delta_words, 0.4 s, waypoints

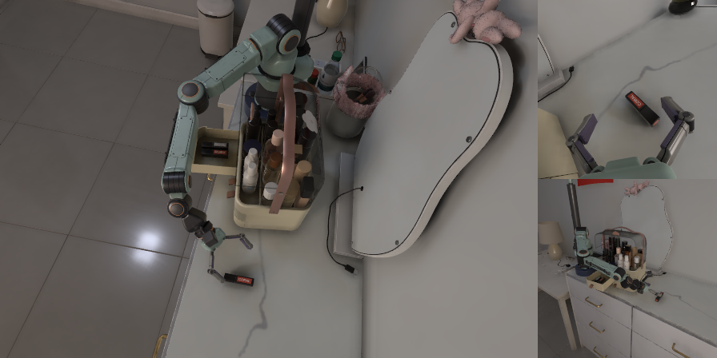R 22 774 182, 69 49 -53, -61 0 -79, 92. Camera 1707, 11 87 48, 99 -13 0

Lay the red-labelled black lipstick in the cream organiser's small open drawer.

R right 12 down 33 near 7 tipaway 0
